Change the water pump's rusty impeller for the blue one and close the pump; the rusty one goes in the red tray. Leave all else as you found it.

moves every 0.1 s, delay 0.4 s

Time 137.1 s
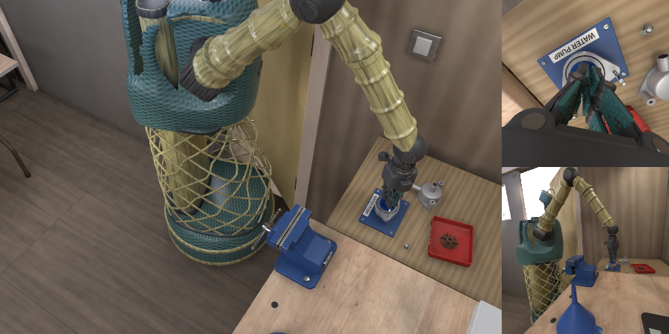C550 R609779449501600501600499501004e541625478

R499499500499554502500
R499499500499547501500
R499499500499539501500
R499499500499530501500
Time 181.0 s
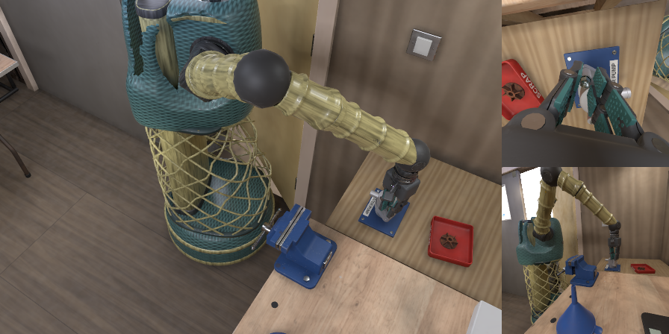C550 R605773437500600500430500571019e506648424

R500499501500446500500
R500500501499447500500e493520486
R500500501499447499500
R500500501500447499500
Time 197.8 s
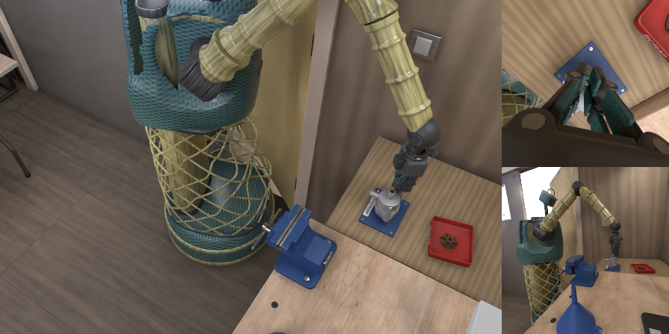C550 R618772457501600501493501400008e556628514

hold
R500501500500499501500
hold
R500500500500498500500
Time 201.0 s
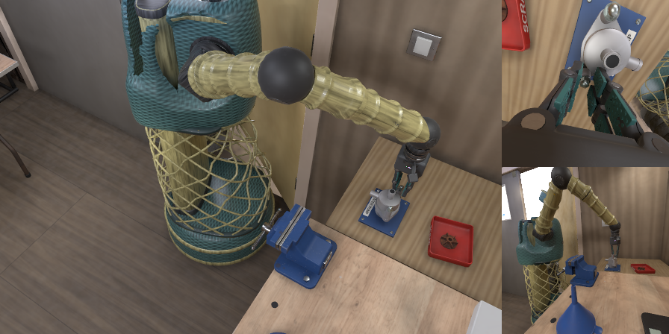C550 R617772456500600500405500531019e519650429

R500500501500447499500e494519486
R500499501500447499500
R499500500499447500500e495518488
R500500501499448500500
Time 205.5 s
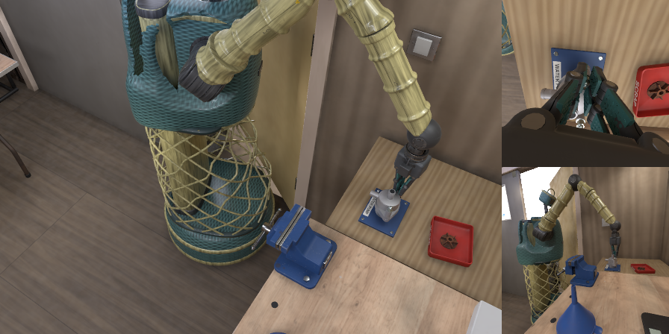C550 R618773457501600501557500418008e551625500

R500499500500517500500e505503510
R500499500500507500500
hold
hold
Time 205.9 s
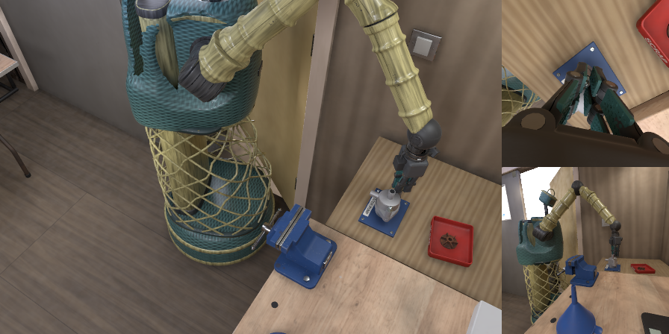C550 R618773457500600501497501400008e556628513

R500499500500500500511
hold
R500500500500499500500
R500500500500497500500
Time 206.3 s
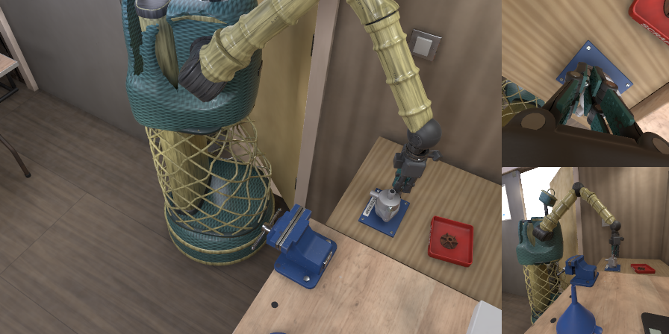C550 R618773457500600501487501401008e557628514

R500500500499492500500
R499500500499485500500
R499500501500475500500
R500499501500465500500
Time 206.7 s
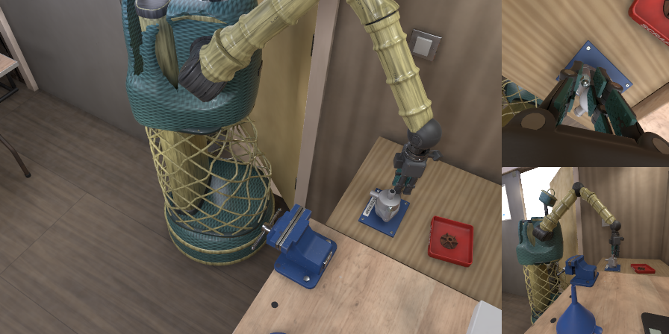C550 R618773457500600501489501401019e557628513

R500500500500455500500e484492465
R499500500500448500500
R499500500500445500500
R500499500500445500500
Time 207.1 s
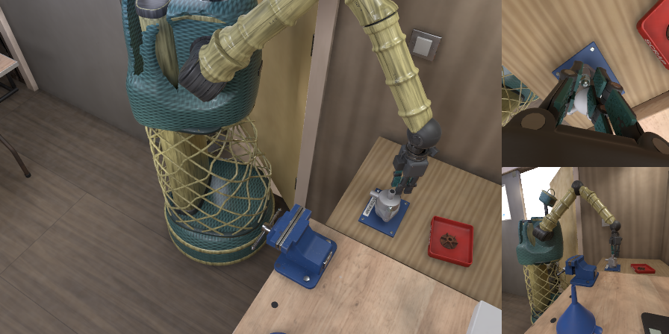C550 R618773457500600500533500405019e554626507

R500499501500445500500e482500457
R500500500500444500500
R500500500500444500500
R500500500500445500500
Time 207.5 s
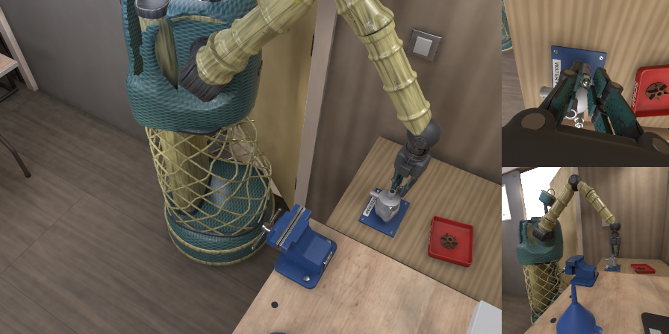C550 R618773456500600500591500460019e546624490

R500499501500445500500e481509457
R499499501500444500500
R500500499500445500500
R500500500500445500500
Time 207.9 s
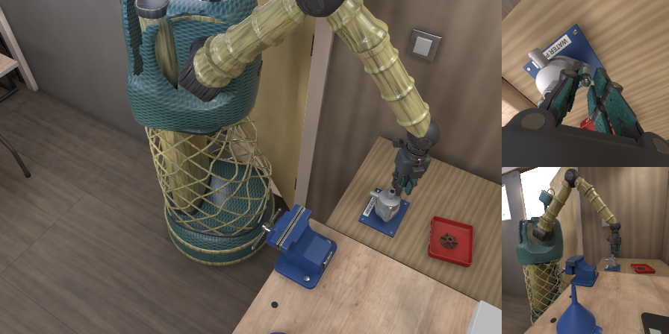C550 R618773456500600500595500531019e539625473

R500500501500444500500e482519459
R499500501500445500500
R499500500500445500500
R500500500500445500500e485524464
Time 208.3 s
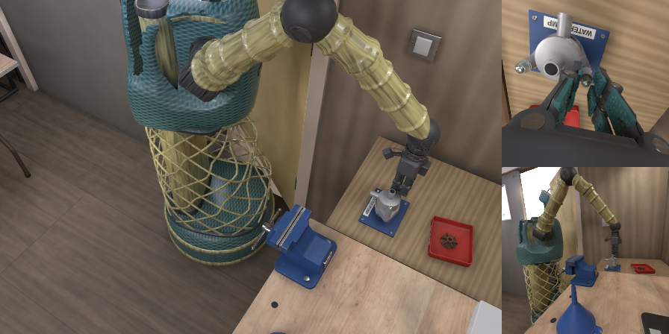C550 R618773456500600500531500595019e531631455

R500500501500444499500
R500500500500444499500
R500500500500445500500e490524474
R500500501500445500500
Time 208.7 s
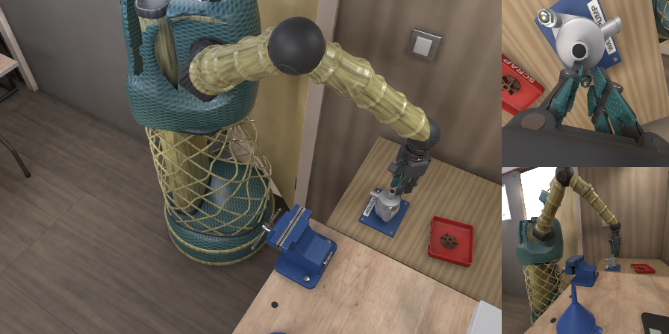C550 R618773456500600500450500587019e524640439

R500500501500444500500e491524478
R499500501499444499500
R500500501499445499500e492521482
R500499501500446500500
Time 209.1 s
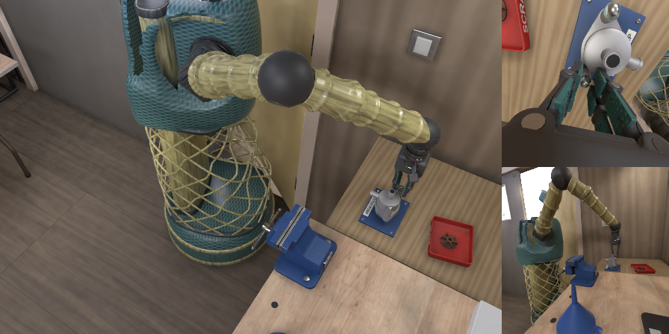C550 R618773456500600500405500531019e519651428

R500500501500447500500
R500500501500447500500e495518488
R500500501499447500500
R500500500499448500500e496516489
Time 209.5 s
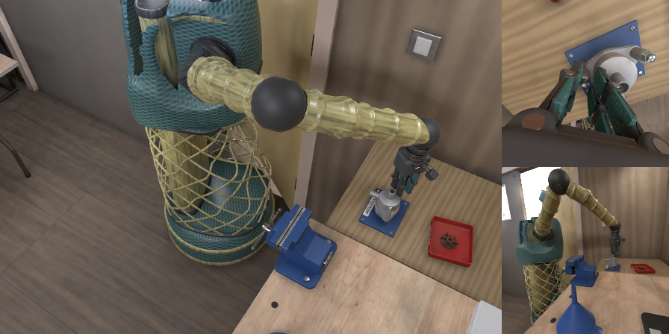C550 R617773456500600500413500451019e516660420

R500500500500463500500
R500500501500484500500
R500499501
hold
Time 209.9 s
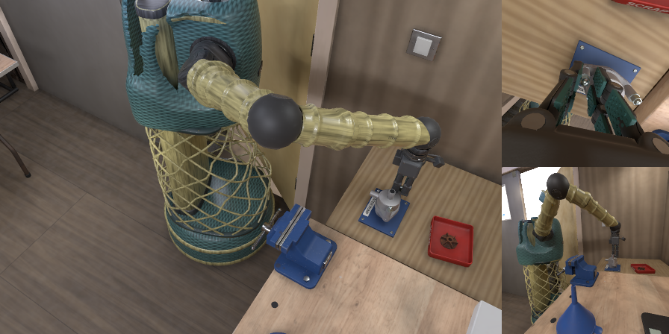C550 R617773456500600500473500404019e514667415

hold
hold
R500500501500500500481
R500500501
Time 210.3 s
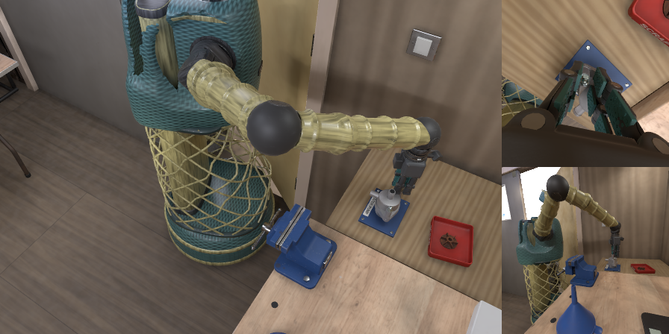C550 R617773456500600500487500401019e514668415

hold
hold
R499499500500507500500
R499499500500527500500
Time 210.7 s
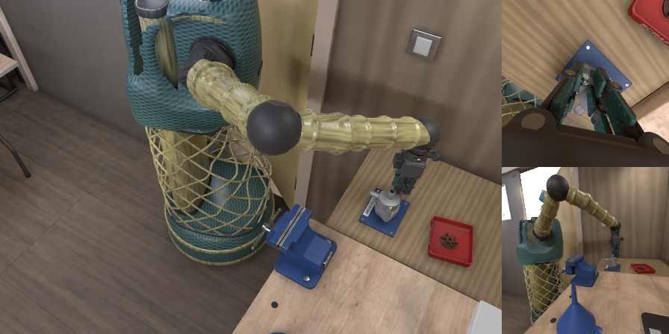C550 R617773456500600500487500401009e514668415

R499499500501545500500e501488507
R499499500501552500500
R499499500500553501500e504484511
R499500500500554501500
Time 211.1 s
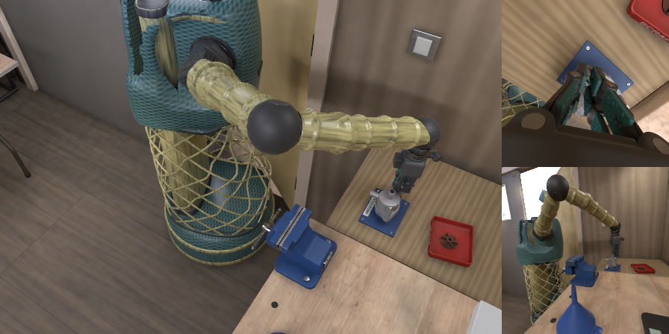C550 R618773456500600500470500405008e515666416

R499500500500554501500
R499500500500554501500e506481515
R499500500500556501500
R499500500501557501500
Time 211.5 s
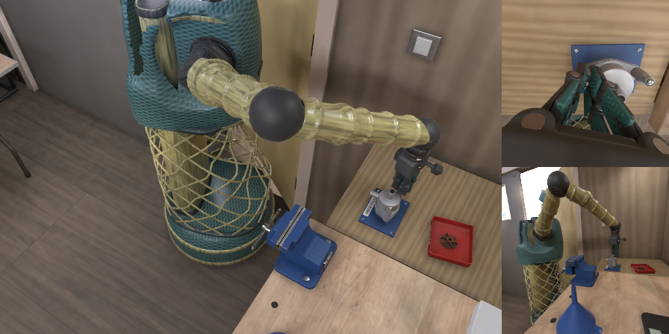C550 R618773456501600500411501454008e516660420

R499500500500556501500e509478521
R499500500500556501500
R499500500500556501500
R499500500500556501500e513476530
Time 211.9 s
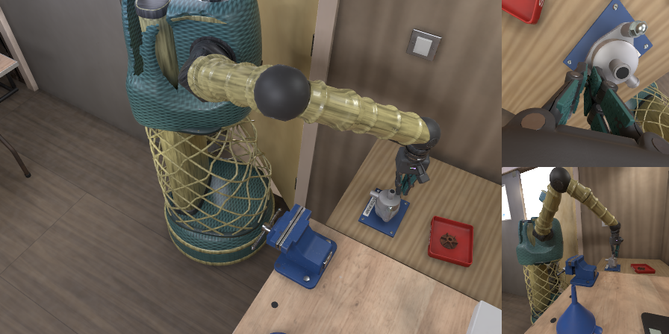C550 R618773456501600501406500533008e519651428

R499500500500556501500
R499500500500556501500
R499500500500556501500e516479537
R499500500500556502500
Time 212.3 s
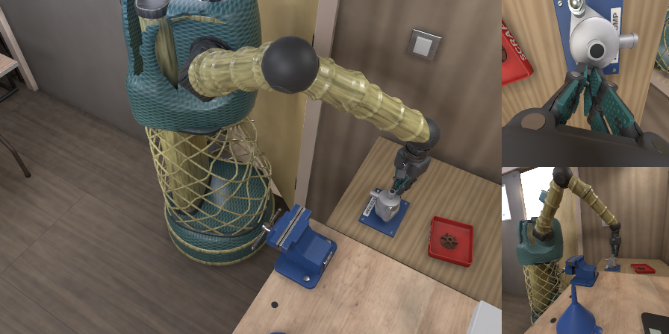C550 R618773456501600501471500596008e523641438

R499500500500556502500
R499500500500556501500e519484541
R499500500499556501500
R499500500500556501500e519489542
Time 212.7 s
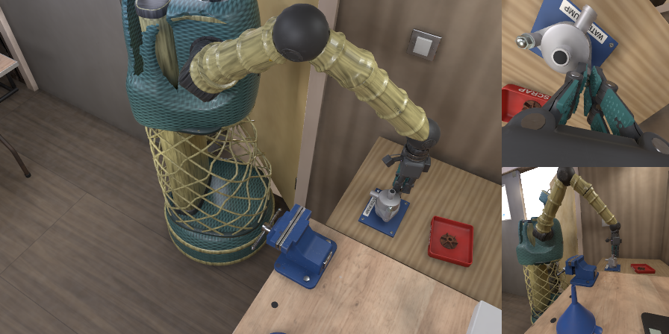C550 R618773456501600501543499590008e530632453

R500500500500556501500
R499500500500555501500e519494542
R499500500499555501500
R499500500499556501500e520498543
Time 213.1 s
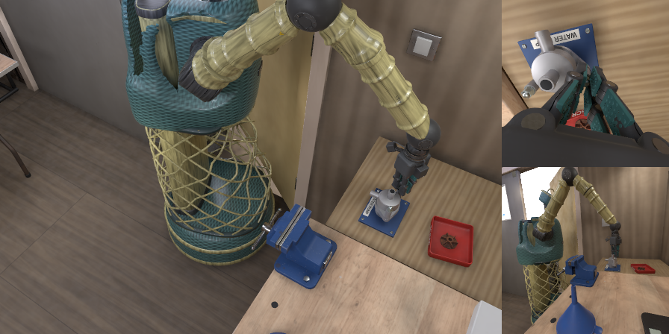C550 R618773456501600501596499528008e537626470

R500500500500556501500
R500500500500556501500
R500500500499555501500
R500500500499549501500e517507539
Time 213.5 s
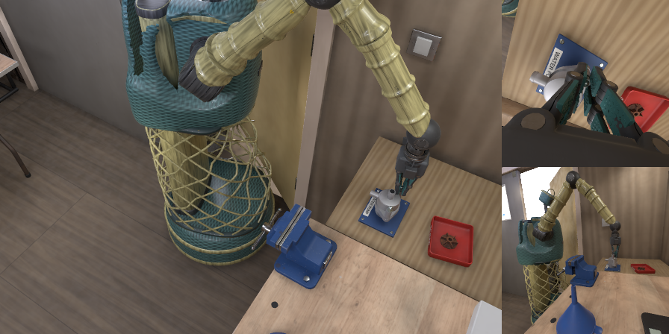C550 R618773456501600501586499448008e545624488

R500500500499542501500
R499500499500532501500
R500500499500523500500
R500500500500496500500
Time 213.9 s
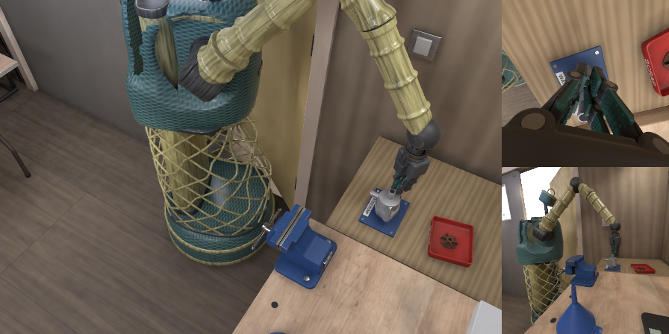C550 R618773457501600500523500403008e553626505

hold
hold
hold
hold
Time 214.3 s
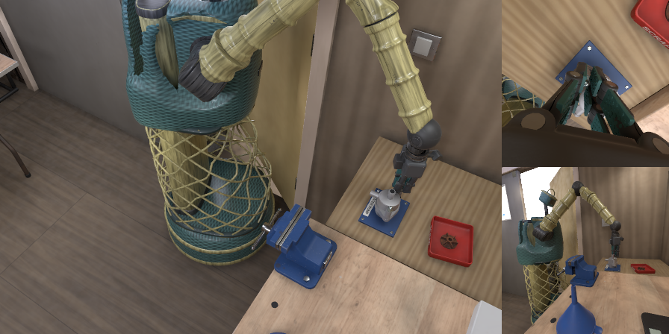C550 R618773457500600500497500400008e556628510

R500500501500499500516
hold
hold
R500497500500497500500
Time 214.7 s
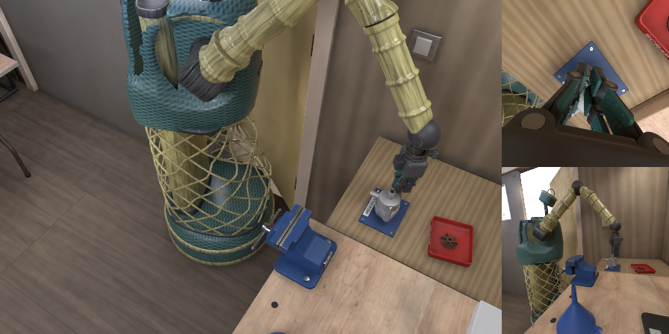C550 R618773457500600501502501400008e555627509

R500488500500486500500
R500478500499475500500
R499475500499472500500
R499478501500476500500
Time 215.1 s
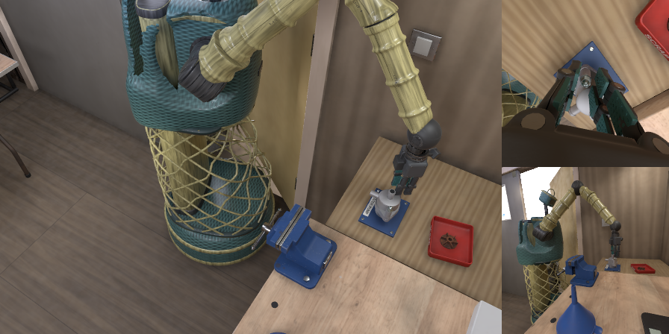C550 R618772457500600501506501400024e555627509

R500488501500485500500e488492489
hold
R500500500
hold
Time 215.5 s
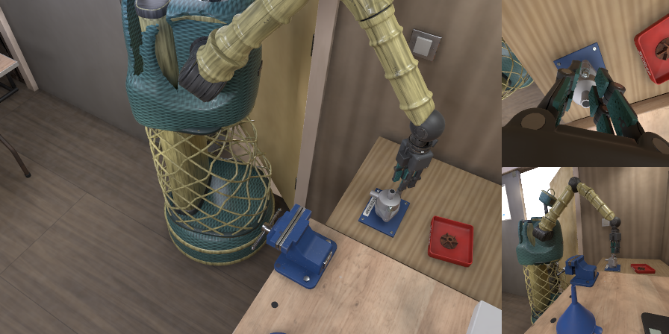C550 R618763457500600500540500408024e547621505

R500498500500498500540
R499490500499487497540
R497480501497475494540
R490472504493463492540
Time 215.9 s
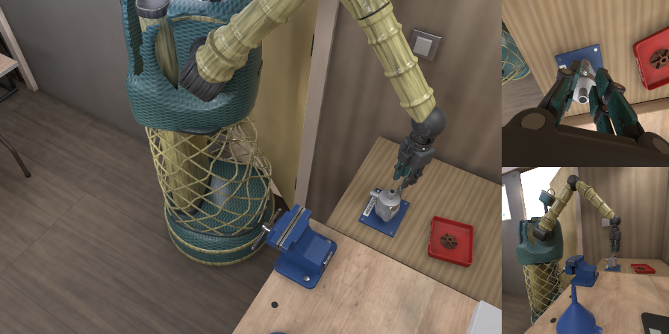C550 R618762457500600500544500410025e546620504

R484470507491455491540
R479473511489452491532e442473481
R474477511487453492500e442476483
R473479511484454493500e446479490
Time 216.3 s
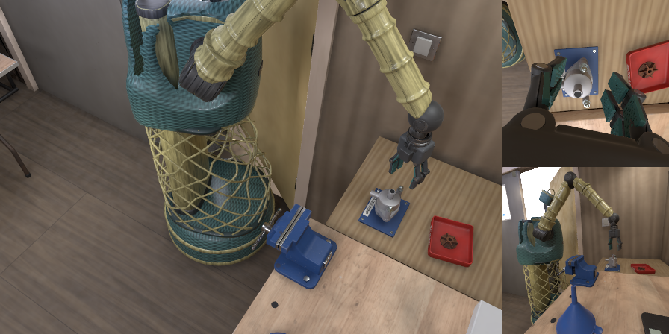C550 R616755457508600496571491431080e535613500

R475480512483456494500
R479485510486466497500
R485490507490477498500
R494495503495488499500
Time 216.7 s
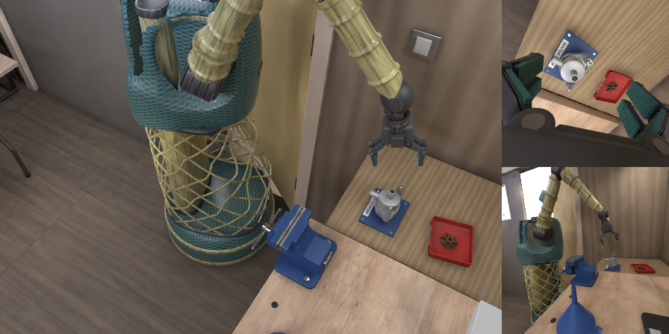C550 R606745461526596488596473498112e511603494

R498499501
hold
hold
hold
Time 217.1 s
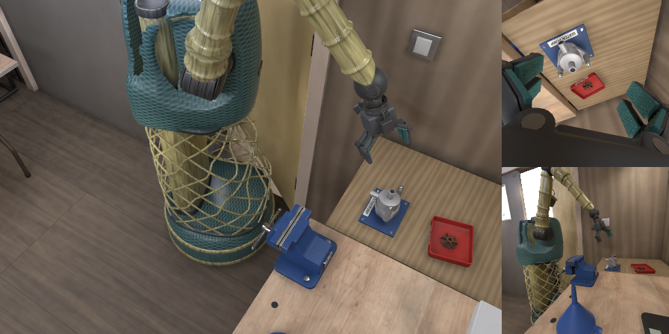C550 R599740464536592485588472538112e499599494

hold
hold
hold
hold
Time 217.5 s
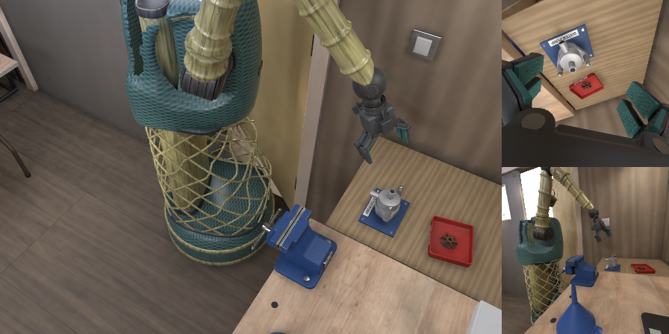C550 R599740464535592485588472538112e499599494

hold
hold
hold
hold
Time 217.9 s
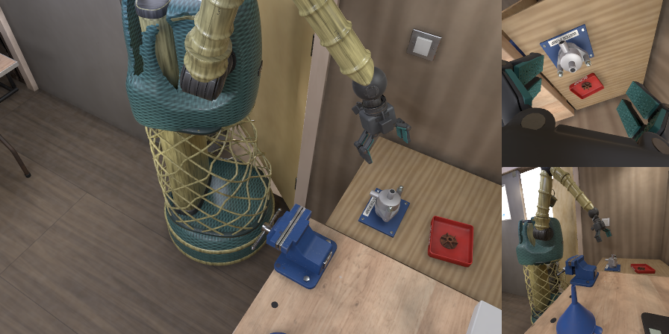C550 R599740464535592485588472538112e499599494

hold
hold
hold
hold
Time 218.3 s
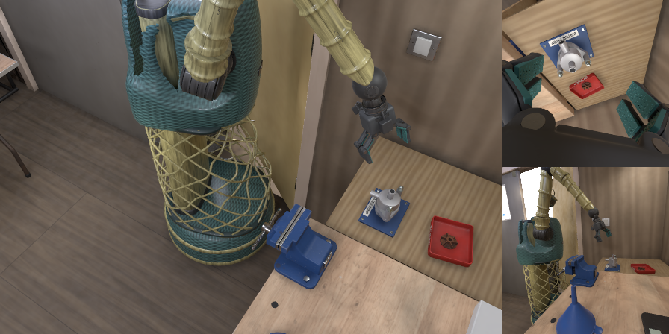C550 R599740464535592485588472538112e499599494

done
